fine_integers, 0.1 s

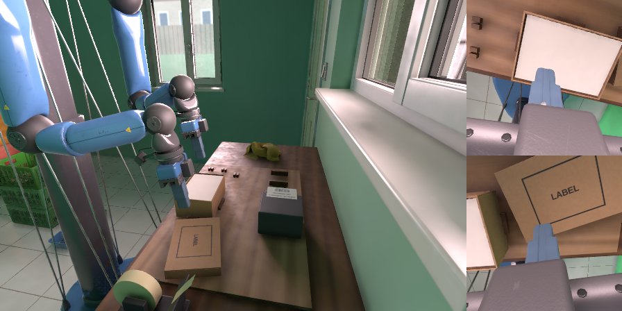R 403 -174 924, 17 1 -99, 10 -99 1, 0. L 379 40 971, 19 1 -98, 8 -100 1, 0. Base. Camera 643 -684 1282, -19 90 -38, 98 20 -1
40283,-17405,92362,31254,1571,2662,0,37927,4040,97086,31207,1320,3071,0,0,0,0

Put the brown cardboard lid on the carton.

41966,-21364,90417,31215,2345,1924,8,38665,-584,95606,31198,2165,2028,10,-9,1,3
